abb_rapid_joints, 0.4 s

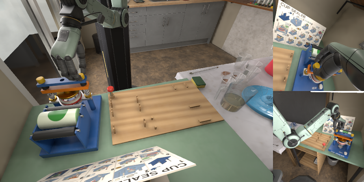R joints 59 10 110 3 -83 -5, 387 -448 1033, 0 0 -100, 60 -80 0, 20, tips 19 34 149, 31 74 150, 9 72 150, -13 48 80. Torso joints 807. Camera 851 -519 1328, -57 44 -69, 62 79 -1
MoveAbsJ [58.8,9.6,110.0,3.3,-82.7,-4.8], vmax, fine, tool0;
g_MoveTo 20.2;
Set_thumb [19.0,33.6,148.8];
Set_index [31.1,73.6,150.1];
Set_middle [8.6,72.2,150.3];
Set_ring [-13.4,48.3,79.8];
Set_torso [806.9];

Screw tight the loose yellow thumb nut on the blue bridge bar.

MoveAbsJ [58.6,9.5,110.1,2.7,-82.7,-4.0], vmax, fine, tool0;
g_MoveTo 1.9;
Set_thumb [21.1,57.0,142.4];
Set_index [29.0,64.1,146.6];
Set_middle [7.5,64.3,145.7];
Set_ring [-13.4,48.3,75.1];
